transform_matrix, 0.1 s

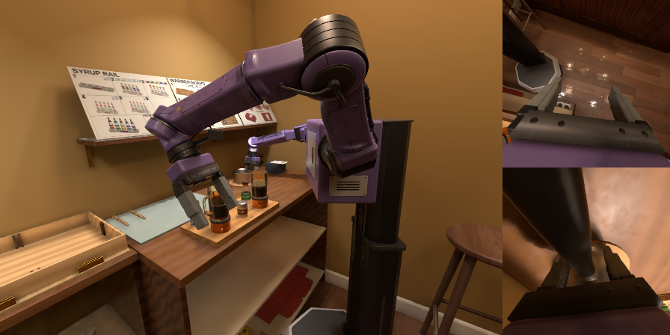R 435 -612 33, 11 19 -98, -85 53 1, 62. L 372 403 235, -51 22 -83, 40 92 0, 88. Base. Camera 241 820 428, 13 -96 -23, -99 -12 -4
right matrix: -0.516 -0.850 0.106 0.435 -0.829 0.526 0.188 -0.612 -0.215 0.009 -0.976 0.033; gripper: 0.062
left matrix: -0.763 0.403 -0.506 0.372 0.337 0.915 0.221 0.403 0.552 -0.002 -0.834 0.235; gripper: 0.088
base: 0.000 0.000 0.000

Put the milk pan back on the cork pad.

right matrix: -0.524 -0.841 0.135 0.433 -0.814 0.541 0.213 -0.615 -0.252 0.001 -0.968 0.041
left matrix: -0.763 0.403 -0.506 0.371 0.337 0.915 0.221 0.403 0.552 -0.002 -0.834 0.235
